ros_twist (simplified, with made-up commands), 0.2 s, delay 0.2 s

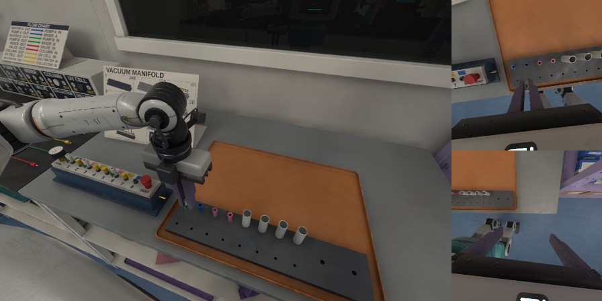R 307 -316 405, 0 0 -100, 0 -100 0, 128. L 340 243 127, 0 -1 -100, 13 -99 1, 12. Base. Head 27 42. Camera 145 38 535, 66 34 -67, 45 -89 0

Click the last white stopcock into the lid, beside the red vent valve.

right_twist: {linear: {x: 0.000, y: 0.000, z: 0.000}, angular: {x: 0.00, y: 0.00, z: 0.00}}
right_gripper: {position: 0.128}
left_twist: {linear: {x: 0.009, y: 0.222, z: 0.084}, angular: {x: 0.00, y: 0.00, z: 0.00}}
left_gripper: {position: 0.000}
cmd_vel: {linear: {x: 0.000, y: 0.000}, angular: {z: 0.00}}
head: {pan: 0.00, tilt: 0.00}
